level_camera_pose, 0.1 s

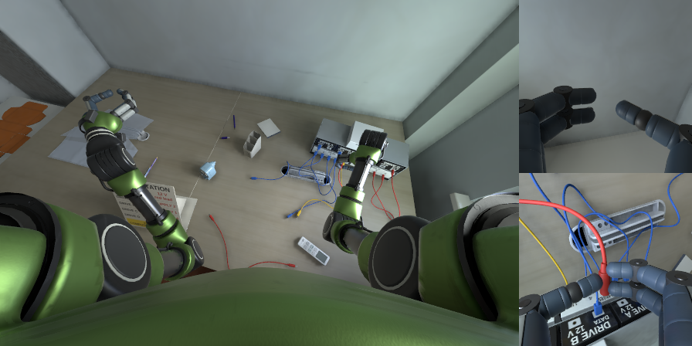R 396 737 427, -34 91 22, -85 -40 34, 4, tips 0 -11 128, 12 10 130, -12 9 130. L -422 341 455, 9 -13 99, -99 -11 8, 20, tips 0 19 129, 12 -18 130, -12 -18 130. Base. Head 0 62. Camera 1655, 0 88 47, 100 0 0
R599684357466591522415460534004t500500500i500500500m500500500 L394585364509487599401489508020t500500500i500500500m500500500 B500500500 E500500

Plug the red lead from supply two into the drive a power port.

R594688371475596515411471535000t500511493i500488492m500490494 L395585364509487599401489508020
